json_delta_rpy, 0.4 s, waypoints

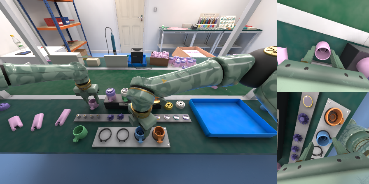R 423 -11 74, -1 0 -100, -80 -59 1, 62. L 609 278 34, -1 -1 -100, 5 -100 1, 49. Base. Head 0 42. Camera 231 0 456, 74 0 -67, 0 -100 0

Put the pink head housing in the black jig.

{"right": {"position": {"x": 25.8, "y": -52.0, "z": 43.9}, "rotation": {"roll": 0.0, "pitch": 0.5, "yaw": 6.1}, "grip": 0.60}, "left": {"position": {"x": -10.8, "y": -6.2, "z": 36.2}, "grip": 0.36}, "base": {"forward": -0.2, "left": 0.0, "turn_left": 0.0}, "head": {"pan": 0.1, "tilt": 0.0}}
